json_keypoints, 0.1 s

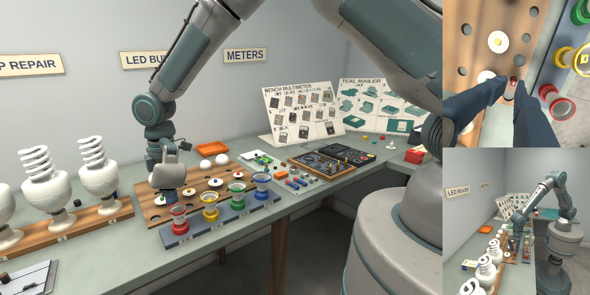R 463 400 49, -1 -1 -100, -100 1 0, 18. Base. Camera -42 502 385, 82 -43 -37, -48 -87 -6
{"arm": {"points": [463.7, 400.7, 168.8, 482.3, 399.5, 48.7, 443.9, 399.7, 48.9]}, "base": [0.0, 0.0, 0.000]}

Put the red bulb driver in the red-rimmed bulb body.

{"arm": {"points": [463.5, 400.9, 164.2, 482.8, 400.4, 44.3, 444.4, 400.6, 44.2]}}
